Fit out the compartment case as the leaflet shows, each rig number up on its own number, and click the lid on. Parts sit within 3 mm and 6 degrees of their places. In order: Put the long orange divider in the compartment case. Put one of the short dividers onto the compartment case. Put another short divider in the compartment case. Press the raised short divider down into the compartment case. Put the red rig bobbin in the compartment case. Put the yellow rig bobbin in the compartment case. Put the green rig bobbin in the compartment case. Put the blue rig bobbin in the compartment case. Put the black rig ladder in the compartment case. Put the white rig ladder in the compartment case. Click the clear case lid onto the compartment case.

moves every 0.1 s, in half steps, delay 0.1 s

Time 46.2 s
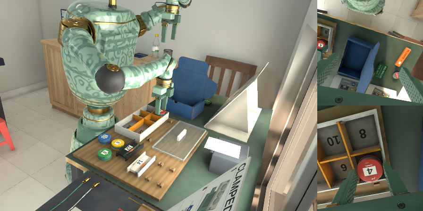C526 R514617473500600500550500586055e468563418 L517549535500600500544500590110e536499604

R500500500
hold
hold
R495480495
R488462484
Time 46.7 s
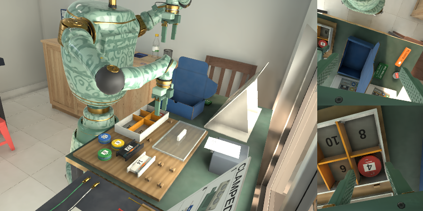C526 R514617473500600500550500586055e467562417 L517549535500600500544500590110e536500604

R471464456
R454474432e433486452
R444486418e414494447
R442496414e405496452
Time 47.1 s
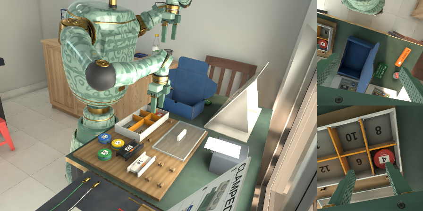C526 R507610462501600500550500586055e454558407 L517549535500600500544500590110e536500604

R442500414
R442502414500500502503
R442500414
R442500414
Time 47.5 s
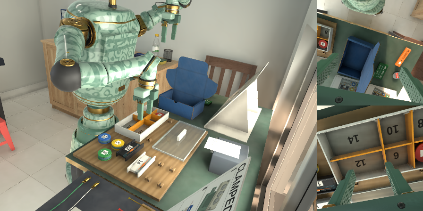C526 R494610443501600500550500587058e432555400 L517549535500600500544500590110e536499604

R444500415
R444500417
R449500427
R457498438
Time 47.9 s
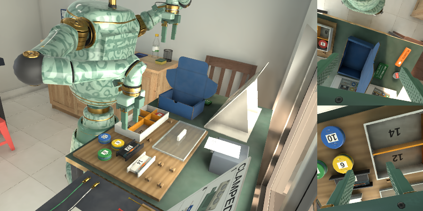C526 R481610424500600500550500587058e412550399 L517549535500600500544500590110e536499604

R471500456
R481500472
R490498487
R496498498
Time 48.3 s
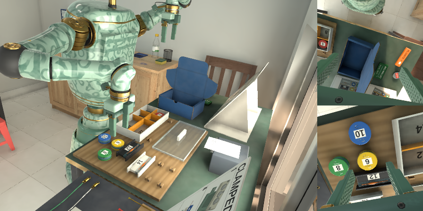C526 R475610415500600500550500586058e405548399 L517549535500600500544500590110e536499604

hold
hold
R502516500
R502534498502498500500
